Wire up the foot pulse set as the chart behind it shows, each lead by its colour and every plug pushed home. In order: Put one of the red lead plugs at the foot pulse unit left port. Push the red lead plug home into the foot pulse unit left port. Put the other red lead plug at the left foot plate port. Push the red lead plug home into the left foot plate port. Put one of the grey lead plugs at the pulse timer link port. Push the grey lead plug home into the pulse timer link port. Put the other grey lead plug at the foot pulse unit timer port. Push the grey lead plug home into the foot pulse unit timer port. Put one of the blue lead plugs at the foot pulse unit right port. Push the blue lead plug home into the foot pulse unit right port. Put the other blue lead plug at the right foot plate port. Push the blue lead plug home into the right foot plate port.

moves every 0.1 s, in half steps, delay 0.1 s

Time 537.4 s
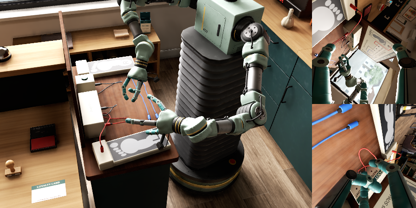C543 R485756536479574436447437444033t500528603i520511647m481512647e475673628 L500720472419528551442458431142t500582647i571459647m429459647e606721478

R566498491510432517500
R560502487509432518500
R552504486509434518500
R544510485510436517500
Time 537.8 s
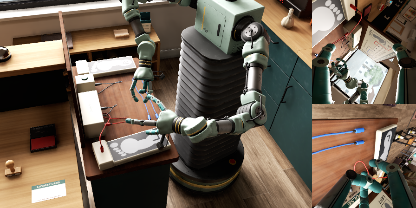C543 R497756534495577436477437426033t500528602i520511647m481512647e478666622 L500721472419528551442458431142t500582647i571459647m429459647e606721479

R534514485509442516500
R522518486507454512500
R514520489504468509500
R508516494
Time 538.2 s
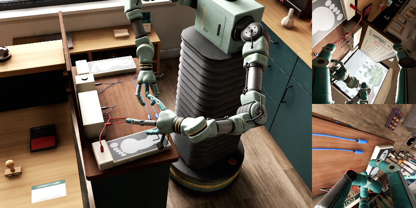C543 R503758531508580440508440421033t500528602i520511647m481512647e484660613 L500721472419528551442458431142t500582647i571459647m429459647e606721479

R504510499
hold
hold
hold
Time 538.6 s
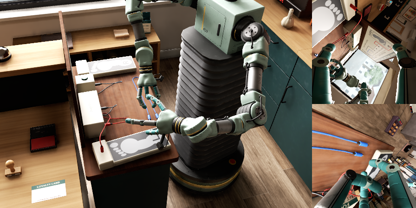C543 R504760530511581442515441421033t500528602i520511647m481512647e486660610 L500721472419528551442458431142t500582647i571459647m429459647e606721479

hold
hold
R502508503
R502520503
R501536504
